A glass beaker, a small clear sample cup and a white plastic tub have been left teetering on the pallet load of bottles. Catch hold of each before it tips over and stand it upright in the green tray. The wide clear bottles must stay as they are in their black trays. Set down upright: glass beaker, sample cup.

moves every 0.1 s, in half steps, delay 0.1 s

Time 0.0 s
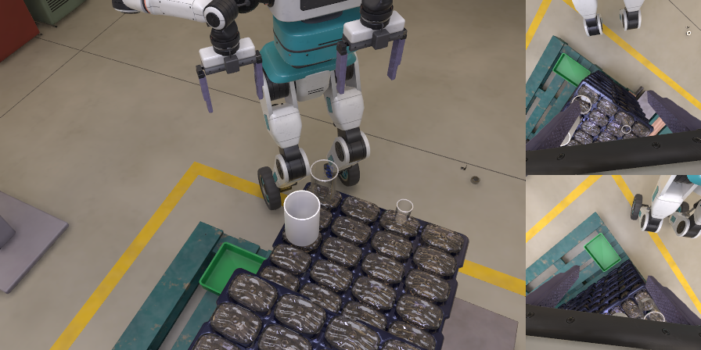C551 R466702476500600500595500531128e404642517 L551687470500600500595500531128e609632516

hold
E490492
E467475
E441456
E429446
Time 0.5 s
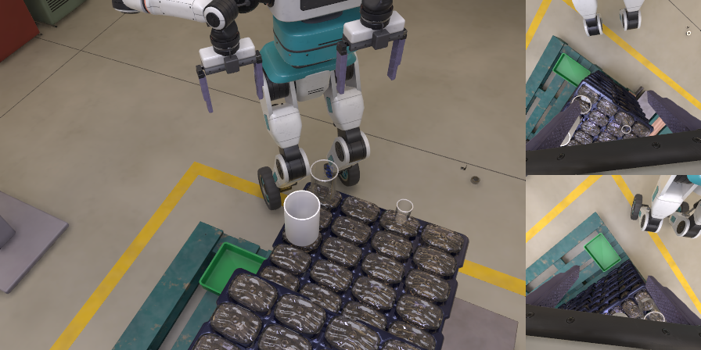C551 R466702476500600500595500531128e404642517 L551687470500600500595500531128e609632516

E439454
hold
hold
hold
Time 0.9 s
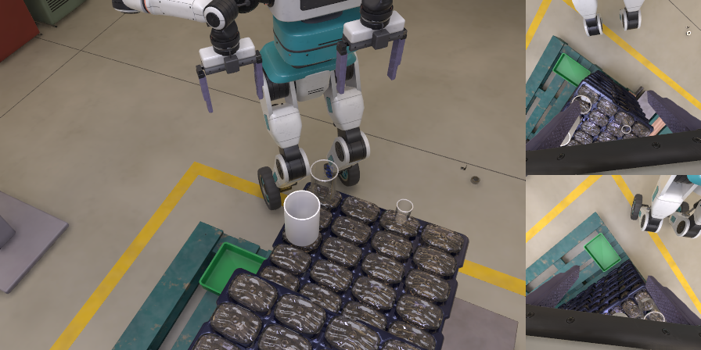C551 R466702476500600500595500531128e404642517 L551687470500600500595500531128e609632516

hold
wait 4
R506502500501504498500
R515506502504508491500
R528508503507514486500
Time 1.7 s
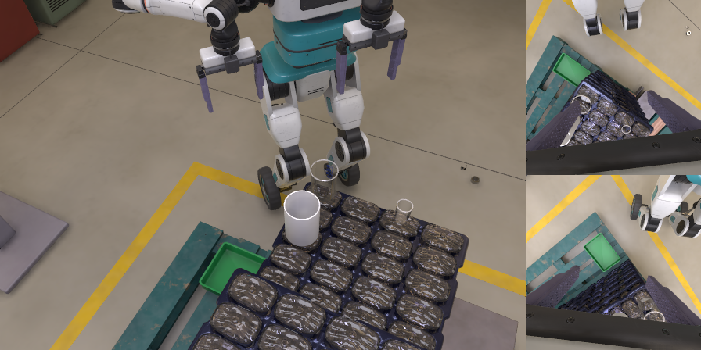C551 R467703476502600501596498529128e404643517 L551687470500600500595500531128e609632516

R538510504509522479500
R551510503512530474500
R561510502516538469500
R570506500522546465500
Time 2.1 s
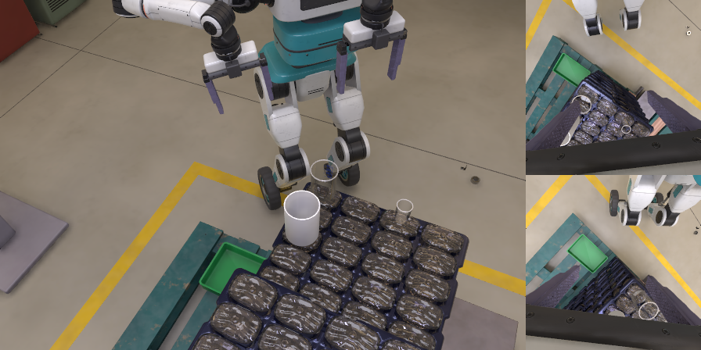C551 R475705477516599505598483513128e403645517 L551687470500600500595500531128e609632516

R579500495528552459500
R584490488534560456500
R582482476541568454500
R579474462549576451500
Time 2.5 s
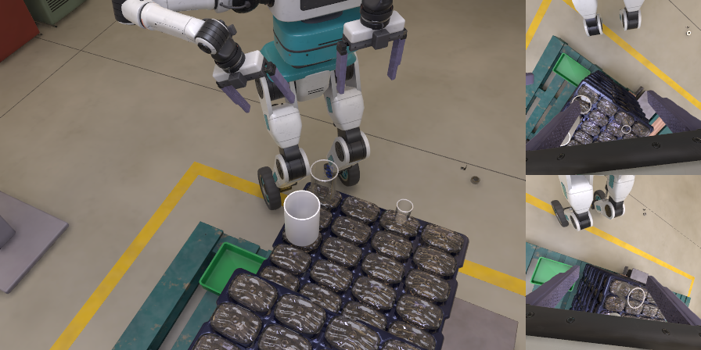C551 R494704475552584512581455462128e402652516 L551687470500600500595500531128e609632516

R570468444559582449500
R556466425566586447500
R538468403574590445500
R512476383582592443500
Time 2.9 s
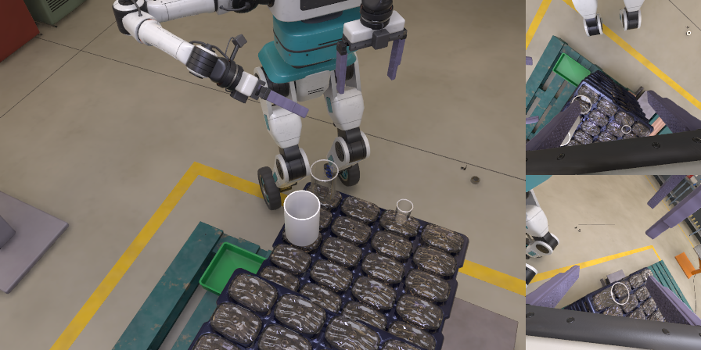C551 R507698463582558502530461413128e401658517 L551687470500600500595500531128e609632516

R480490366587594439500
R449512356591596438500
R415536355594598435500
R386558363593600429500
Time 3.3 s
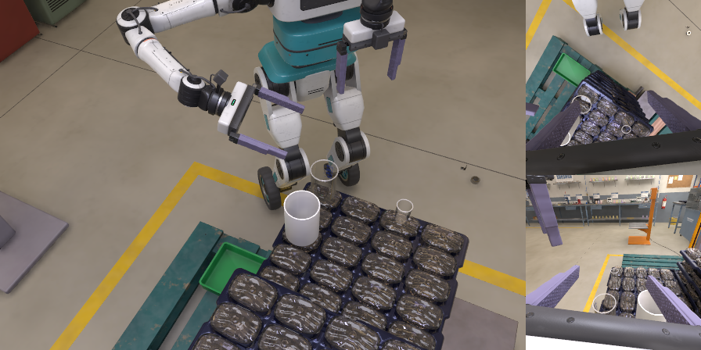C551 R503696436590527465459528413128e400669520 L551687470500600500595500531128e609632516

R365570377588600426500
R356564398577596423500
R360548420563592421500
R368528443552586417500e505544526
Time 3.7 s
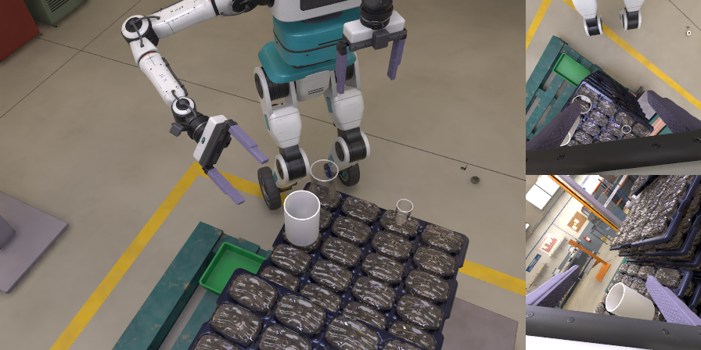C551 R475709409560520422458590491128e400678526 L551687470500600500595500531128e609632516

R380514462542582418500e506542523
R389510480534578420500e508540521
R396516499528574422500e509538518
R404524514525570425500e511538518
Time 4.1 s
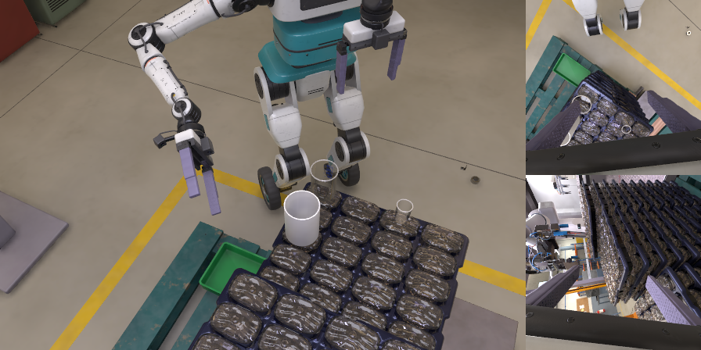C551 R448714401518525405527591530128e401687531 L551687470500600500595500531128e609632516

R416534525524566427500e512536515
R429540536521562432500e512532513
R442544545519558439500e511528511
R453544548518554445500e513528509
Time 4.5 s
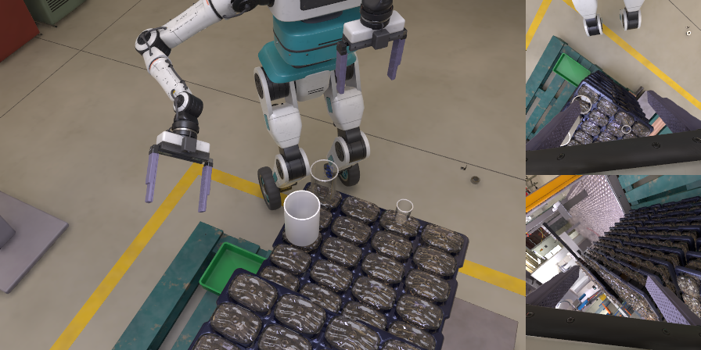C551 R429721406489541409583555514128e404695535 L551687470500600500595500531128e609632516

R464542549516550452500e512524507
R474538549516546458500e510520506
R480536547513540465500e509518504
R487530543511534472500e506514507
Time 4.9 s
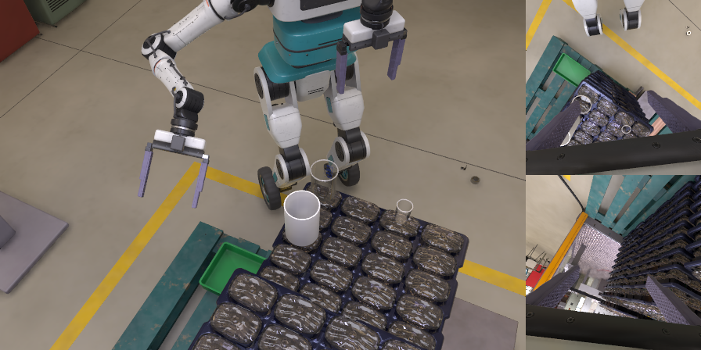C551 R421731417475558423597519483128e406700537 L551687470500600500595500531128e609631516

R492526538510528477500e505510505
R494520531509522481500e505508503
R496514522507514488500
R499506513504508493500
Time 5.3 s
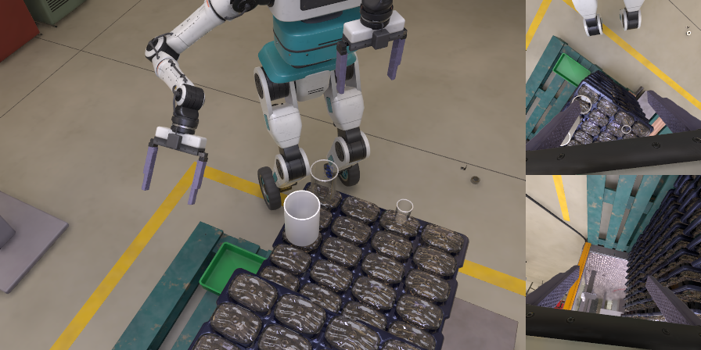C551 R419737426471569433593502462128e408703538 L551687470500600500595500531128e609631516

R499502504
R500500500
hold
R500500500
R500500500500500500484
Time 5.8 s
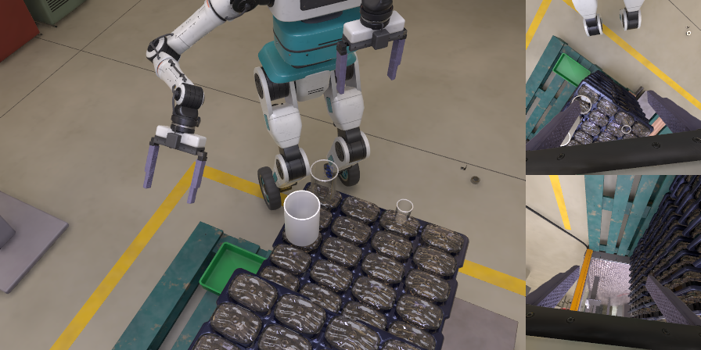C551 R419738428471571436591500459128e408704539 L551687470500600500595500531128e609632516

R516496504500498500500 L512500507
R538490510502494499500 L529500517
R562482516504488499500 L552500530
R584476521506482498500e494486479 L568500537
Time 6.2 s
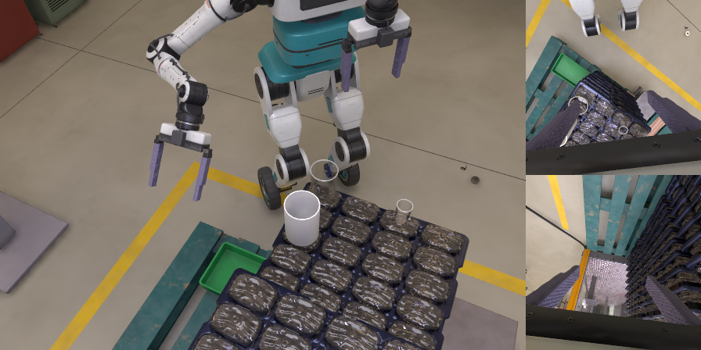C551 R425736429473571435593500462116e408704538 L556687473500600500595500531128e613632518

R596474526508480498500e494480471 L580500543
R599474527508480498500e496482464 L583500546
R599474527508480498500e501482456 L583500548
R600474527508480498500 L583500548
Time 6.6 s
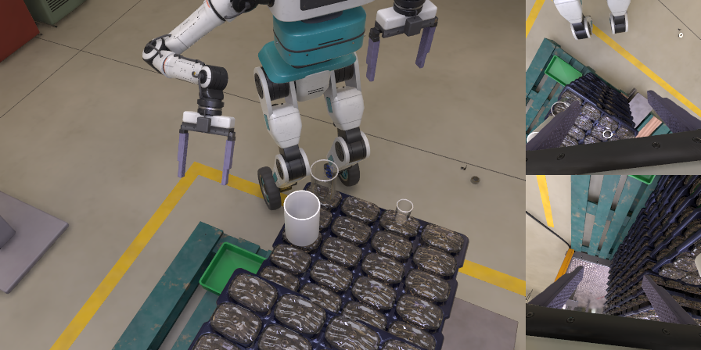C551 R448730435485575436598501478112e407699529 L576687483500600499595501531128e634633529

R600472527508480498500 L583498546
R599472527510478497500 L583500546
R598474525510478497500 L579500545
R600474527508480498500 L574500542e544510563
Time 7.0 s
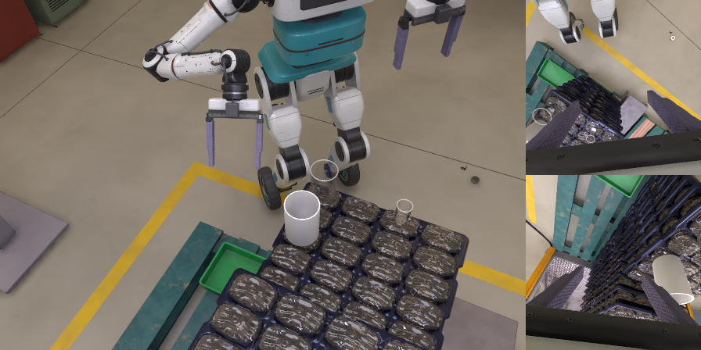C551 R470724441496579439600501493112e413699515 L594687493500600499595501531128e648637543

R600472527508480498500e561520427 L558500532
R601472529508478498500e558496424 L541500522
R600472527506478500500e553474421 L524500512
R599472527506480500500e558466422
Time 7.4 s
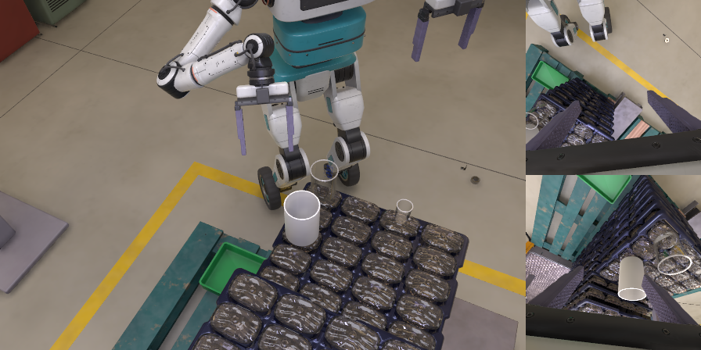C551 R493717447505582443600501509112e426699498 L604687498500600500595500531128e654638552

R599474527508480500500e561462427
R599476527508478500500e563456433
R594488526508480500500e558456445 L500500500
R588508526508482500500e547460458
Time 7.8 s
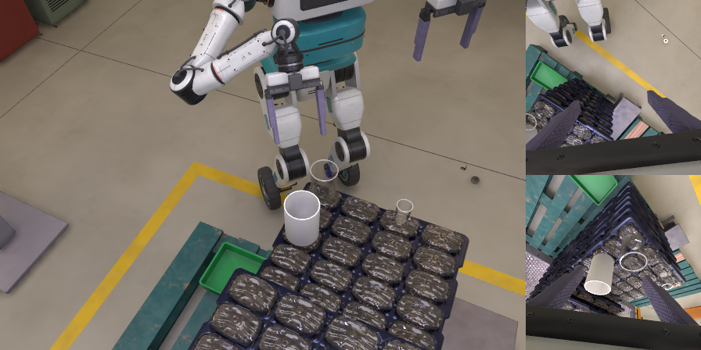C551 R512713452511585448597501522112e436692486 L604687498500600500595500531128e654638551

R561526519506486498500e521468478
R529536509e503492497
R509528502e491504505
Re495504504
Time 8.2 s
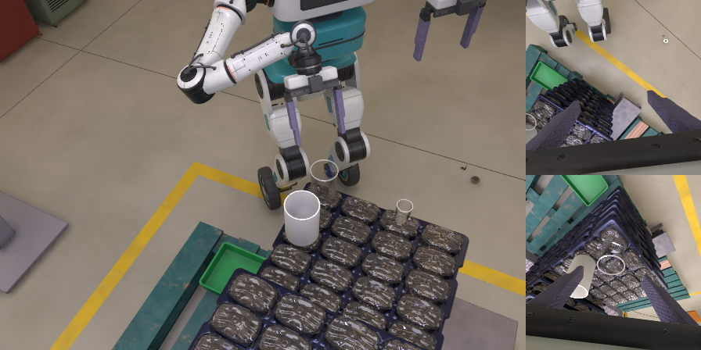C551 R523719455514587452596500530112e443686480 L604687499500600500595500531128e654638551

R500500500
hold
R500500500
R500516494
R502536483
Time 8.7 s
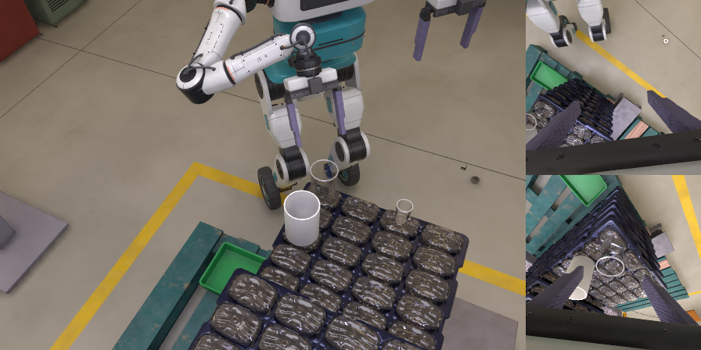C551 R523719455515587452595500530112e442687480 L604687499500600500595500531128e654638551

R503558472
R505576464
R506582461
R510576460
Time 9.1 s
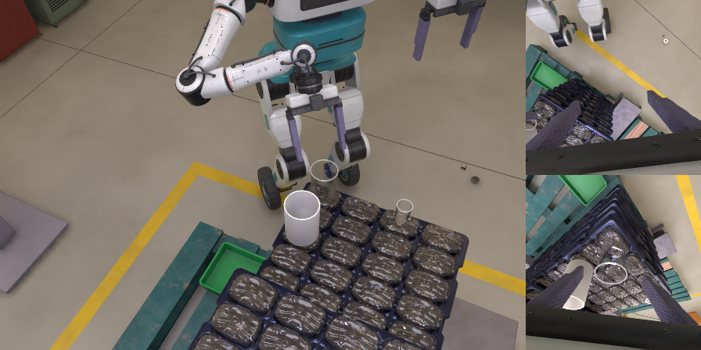C551 R523731449515587453595500530112e441692483 L604687499500600500595500531128e654638551

R511566464
R511554470
R508542477
R507534481
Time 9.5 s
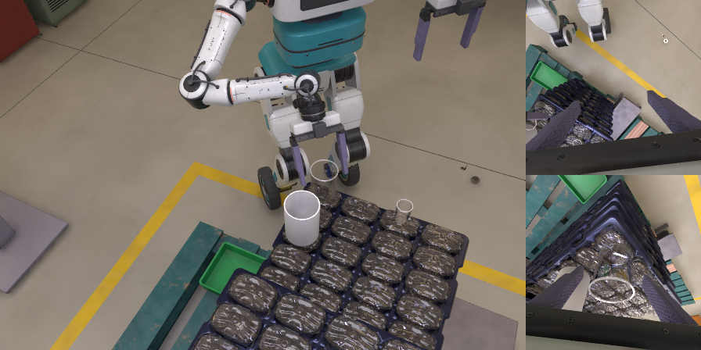C551 R525746441515587453596500530112e442697485 L604687498500600500595500531128e654638551

R505522488
hold
hold
R500500500500500500460
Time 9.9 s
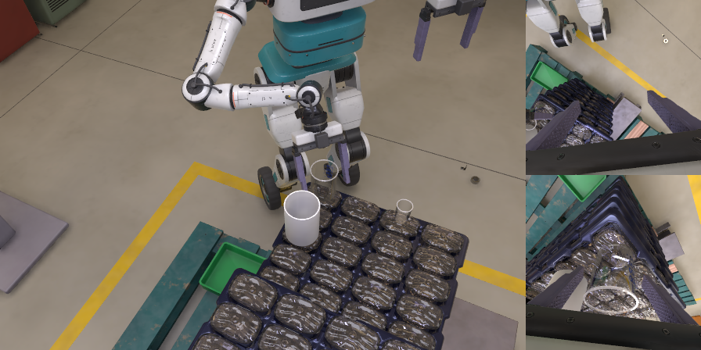C551 R526751439515587452595500530112e443699486 L604687499500600500595500531128e654638551

R500500500500500500460
R500500500500500500460
hold
R500500500500500500472
hold
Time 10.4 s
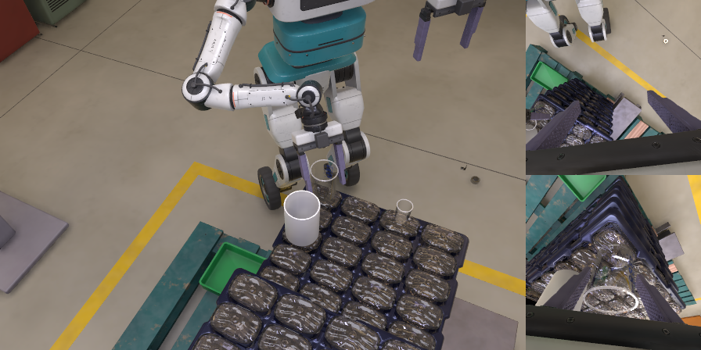C551 R526751439515587452595500530076e443699486 L604687499500600500595500531128e654638551

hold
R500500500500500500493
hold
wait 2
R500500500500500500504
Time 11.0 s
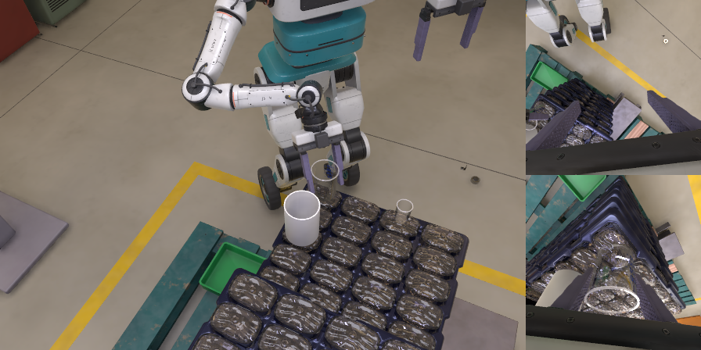C551 R526751439515587452595500530075e443699486 L604687499500600500595500531128e654638551

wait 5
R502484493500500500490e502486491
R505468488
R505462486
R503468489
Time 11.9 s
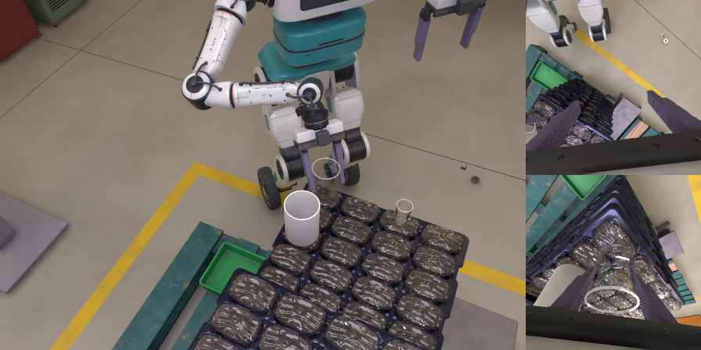C551 R527746436515587452595500530076e444696483 L604687499500600500595500531128e654638551

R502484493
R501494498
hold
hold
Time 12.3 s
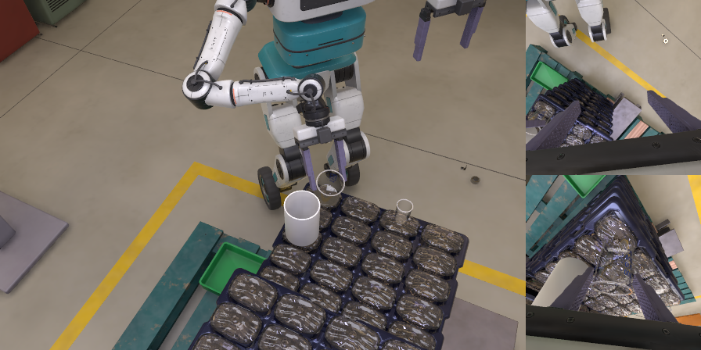C551 R527743436515587452595500530076e444695483 L604687498500600500595500531128e654638551

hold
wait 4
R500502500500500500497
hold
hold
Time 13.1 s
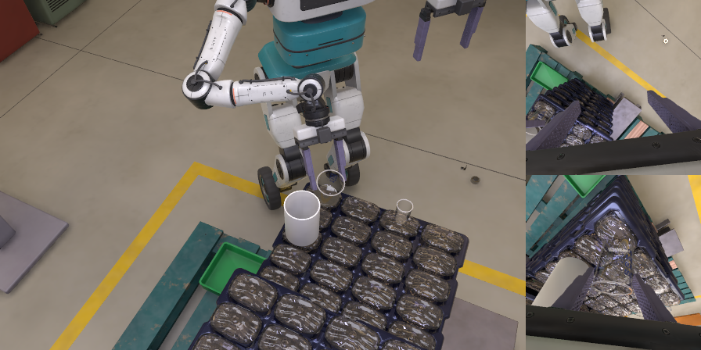C551 R527743436515586452595500530074e444695483 L604687499500600500595500531128e654638551

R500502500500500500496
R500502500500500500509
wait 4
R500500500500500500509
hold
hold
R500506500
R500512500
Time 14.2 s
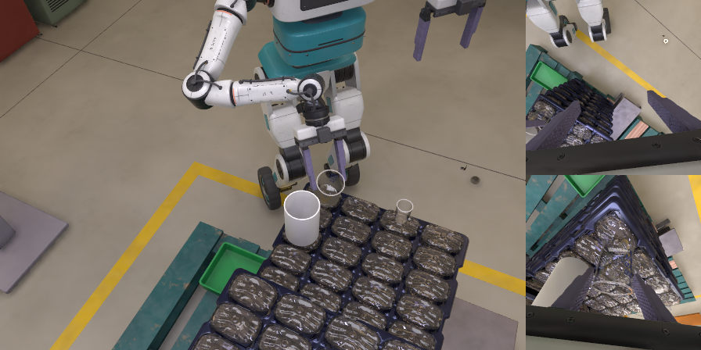C551 R527743436515586452595500530074e444695483 L604687499500600500595500531128e654638551

R498518501
R499526502502500501509
R499530502
R499530502
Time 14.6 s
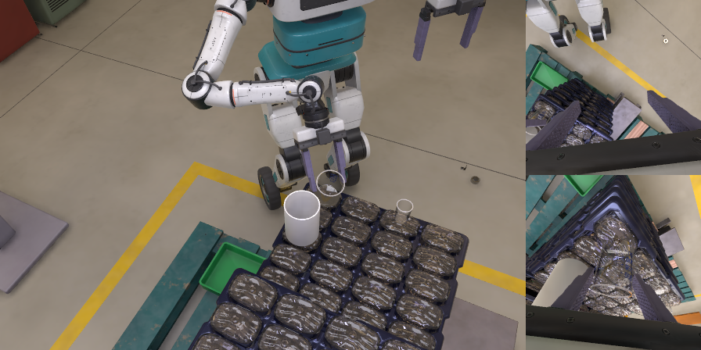C551 R527746435516586452595499530074e444697484 L604687499500600500595500531128e654638551

R502528501
R499520498500498500497
R500512500500498500496 L500500500
R500510500
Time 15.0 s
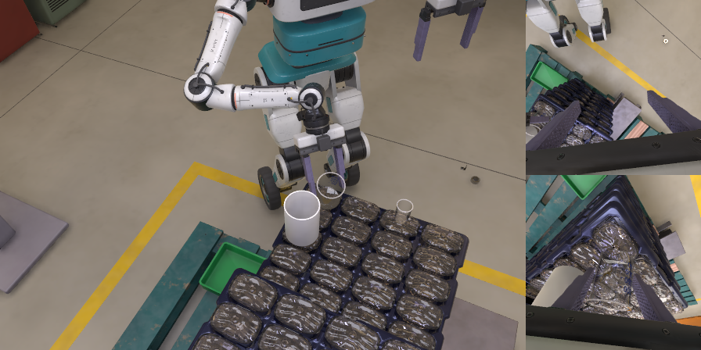C551 R527751436515587452595500530074e444698484 L604687499500600500595500531128e654638551

R500508500500500500509
hold
hold
hold
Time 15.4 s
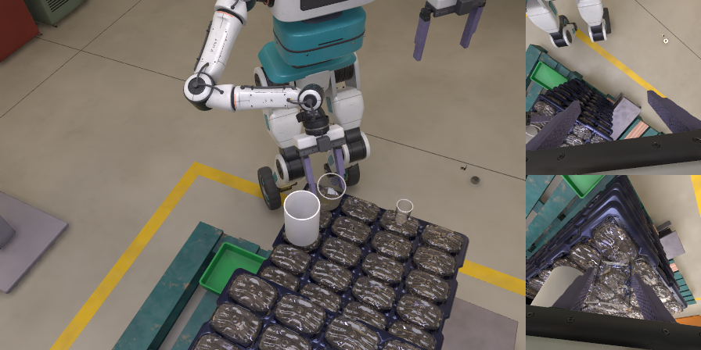C551 R527752436515586452595500530073e444698485 L604687499500600500595500531128e654638551

hold
hold
hold
R500502500500500500490
R500500500
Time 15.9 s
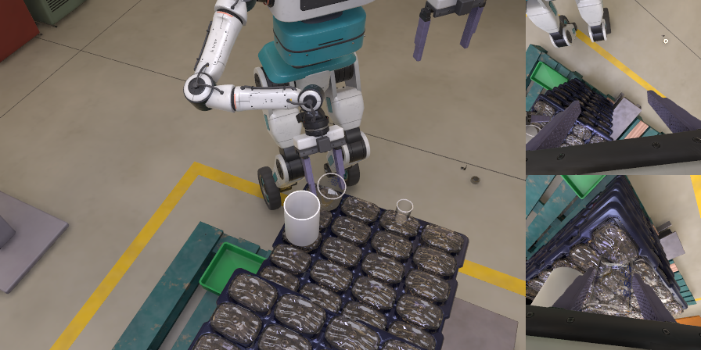C551 R527752436515586452595500530073e444698485 L604687499500600500595500531128e654638551

R500494500496500499500
R500486500489500497500
R501476502484500494500
R501472502481500493500
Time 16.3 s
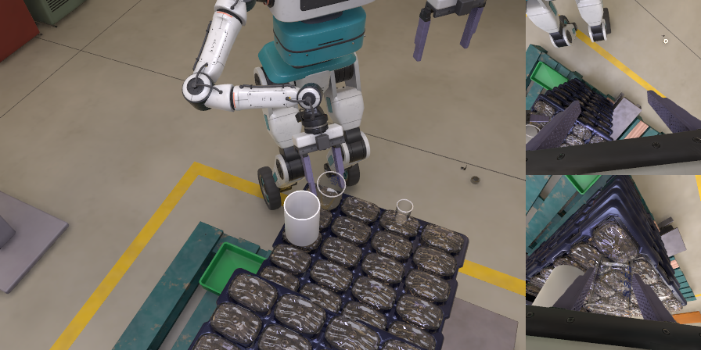C551 R527751436516583447595500530072e443699485 L604687498500600500595500531128e654638551

R501472502479500493500
R499474502479500493500
R499478502482500495500
R498484501486500495500
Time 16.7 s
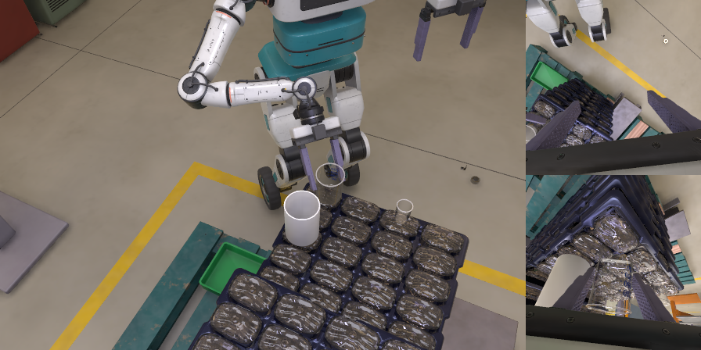C551 R527745436521574435595500530072e439699488 L604687498500600500595500531128e654638551

R500490500
R502496499498500499500
hold
R500500500
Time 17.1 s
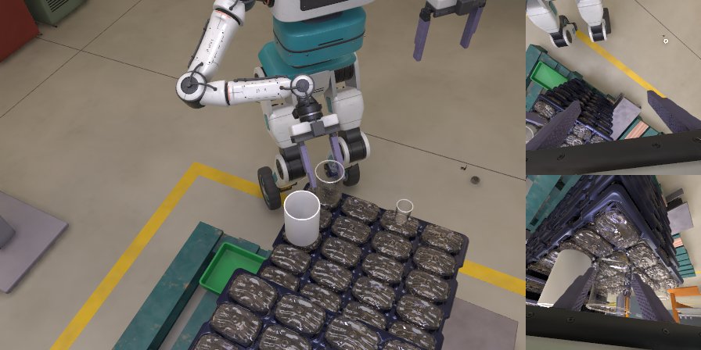C551 R527743436522570432595500530072e438700489 L604687498500600500595500531128e654638551

R496500501500502500500
R479498508500504500500e486492504
R458498513500508500500e470486510
R432496518500514500500
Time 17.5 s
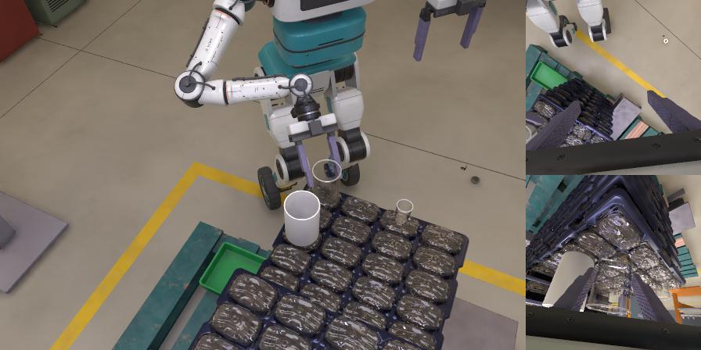C551 R522743438519570431596500527072e434698490 L604687498500600500595500531128e654638551

R415498521500518500500
R405496517498520501500
R399496511500520500500
R399498503500522500500
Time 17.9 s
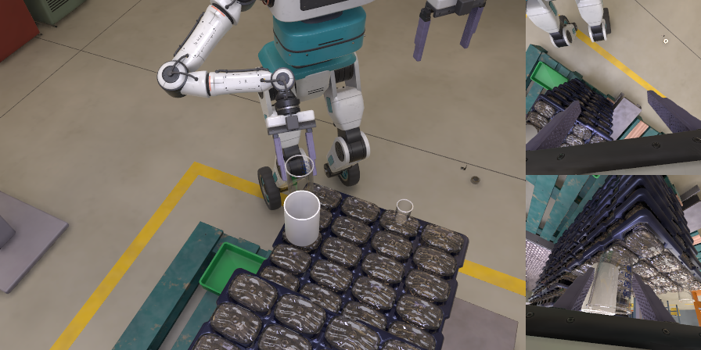C551 R505742442511570429599500515072e425695496 L604687498500600500595500531128e654638552

R399498496500522500500
R400496490501520502500e449444535
R400496484501520502500e453440533
R407496480500520500500
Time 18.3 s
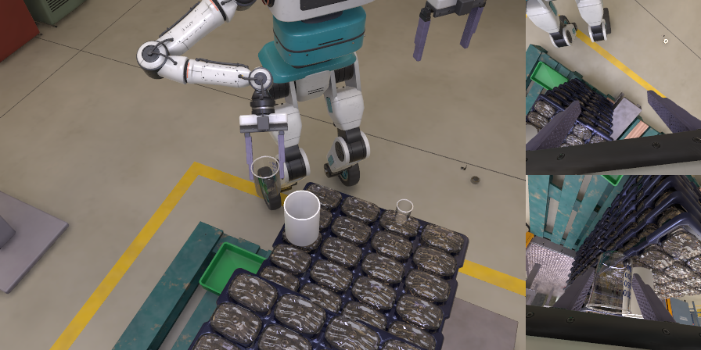C551 R483741441500570429600500499072e412685505 L604687498500600500595500531128e654638552

R417496477500518500500
R437498480501512502500
R458498484498508501500
R479498493
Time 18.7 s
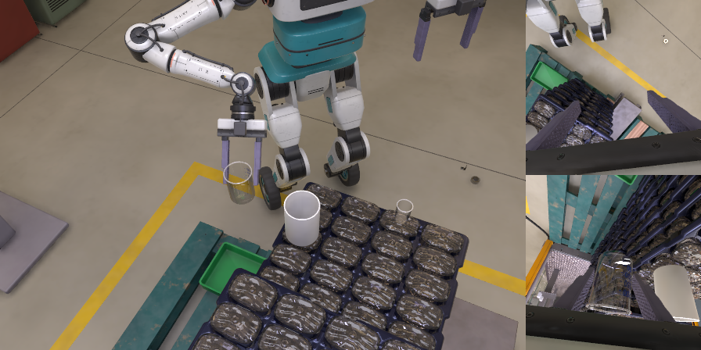C551 R466741437491570429599500488072e405675511 L604687499500600500595500531128e654638552

R493500498500502500500
R500500500
hold
hold
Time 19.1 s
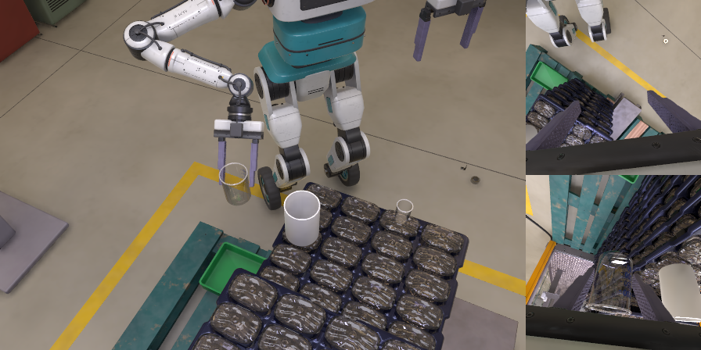C551 R465741436490570429599500486072e404674512 L604687498500600500595500531128e654638551

R500504500 L500504500
R500514500e500512500 L500514500e500514500
R500524500e500524500 L500524500e500526500
R500530500e498532501 L500532500e500536500
R500538500e500538500 L500540500e500540500
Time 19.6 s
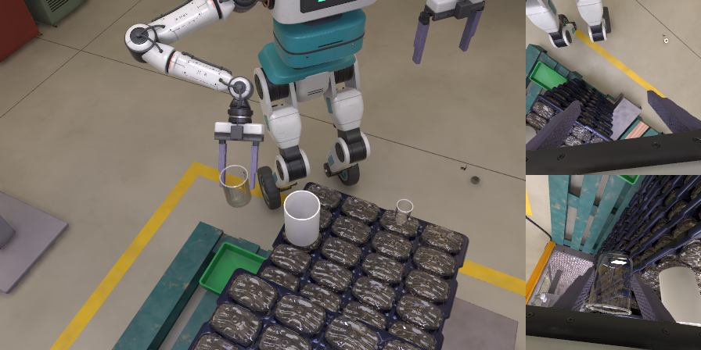C551 R465744436490570429599500486072e405676512 L604690498500600500595500531128e654641551

R500546500e500544500 L500548500e502544499
R500548500e502544499 L500548500e502544501
R501544502e500540500 L500542500e501540502
R500542500e500540500 L500542500e500540500
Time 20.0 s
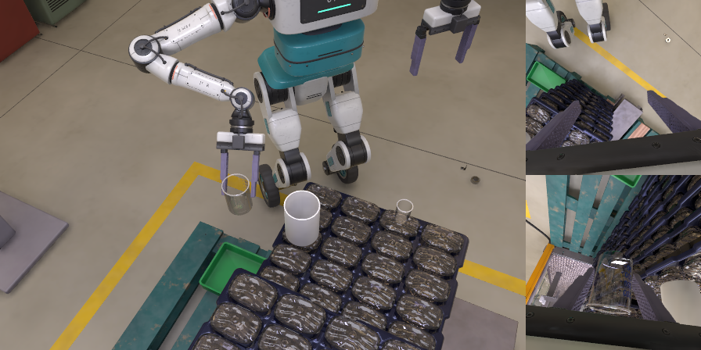C551 R465754436490570429599500486072e405686512 L604700498500600500595500531128e654651551

R500538500e500538500 L500538500e500540500
R500538500e500540500 L500538500e500540500
R500538500e500540500 L500540500e500540500
R500538500e500538500 L500540500e500540500
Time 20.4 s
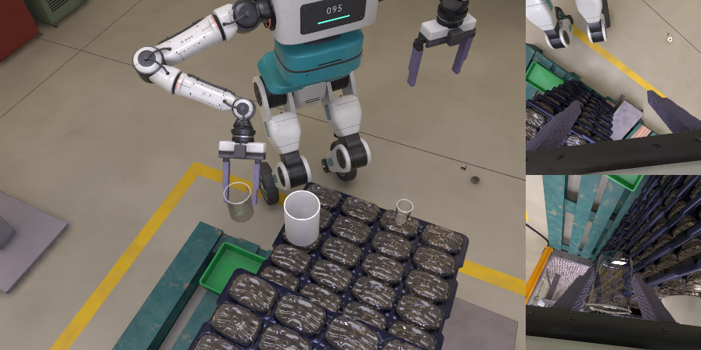C551 R465763436490570429599500486072e405695512 L604709498500600500595500531128e654660551

R500536500e500538500 L501538502e500538500
R500536500e499538502 L501536502e500538500
R501536502e500536500 L500536500e500536500
R500536500e500536500 L500536500e500536500
